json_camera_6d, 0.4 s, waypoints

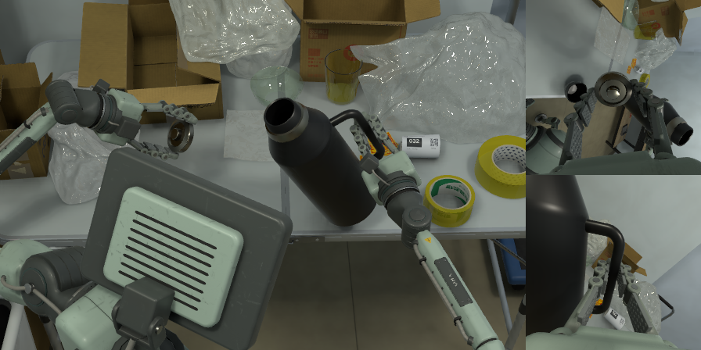R 181 -93 1538, -27 -73 63, 86 -48 -18, 11. L -157 -74 1586, 70 19 69, 48 -84 -26, 63. Camera 1356, -1 -65 -76
{"right": {"position": [0.181, -0.093, 1.538], "rotation": [-0.429, -0.495, -0.756, 0.862, -0.476, -0.177], "gripper": 0.011}, "left": {"position": [-0.157, -0.074, 1.586], "rotation": [-0.524, -0.513, 0.680, 0.482, -0.837, -0.260], "gripper": 0.063}}

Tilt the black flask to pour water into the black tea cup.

{"right": {"position": [0.175, -0.098, 1.530], "rotation": [-0.433, -0.488, -0.758, 0.858, -0.482, -0.180], "gripper": 0.000}, "left": {"position": [-0.189, -0.053, 1.613], "rotation": [-0.482, -0.573, 0.663, 0.468, -0.808, -0.358], "gripper": 0.050}}
